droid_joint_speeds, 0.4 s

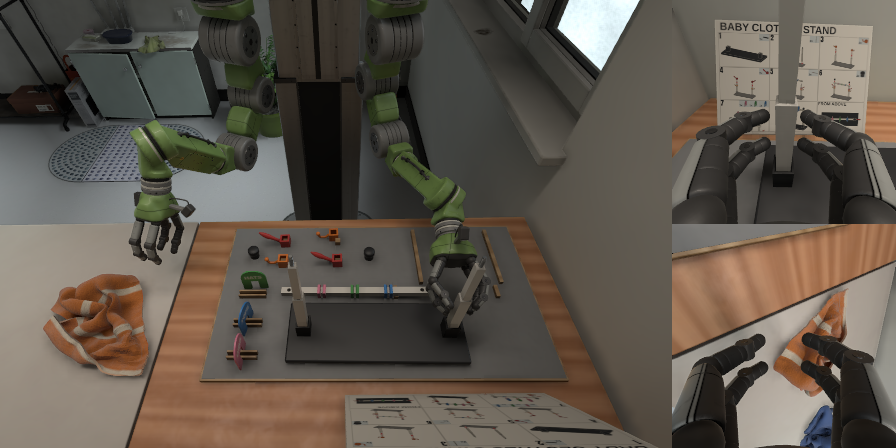R joints 20 -13 51 99 53 -139 48, 500 -349 117, 43 -16 -89, 86 -21 46, 40, tips 18 -28 147, 18 28 147, -18 28 147, -18 -28 147. L joints 19 -29 60 75 45 -40 66, 645 308 135, 97 0 -23, 0 -100 1, 33, tips 19 25 146, 18 -24 146, -18 -23 145, -18 24 146. Torso joints 595. Base. Camera 999 80 786, -66 -2 -75, -2 100 -2

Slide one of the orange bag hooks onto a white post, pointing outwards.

[0.00, -0.02, 0.01, -0.01, -0.02, 0.03, -0.02, 0.68, 0.000, 0.000, 0.000, 0.000, 0.000, 0.000, 0.000, 0.000, 0.000, 0.000, 0.000, 0.000, 0.00, 0.01, -0.03, 0.01, 0.01, 0.00, -0.01, 0.70, 0.000, 0.000, 0.000, 0.000, 0.000, 0.000, 0.000, 0.000, 0.002, 0.000, 0.000, 0.000, 0.008, 0.000, 0.000, 0.000]
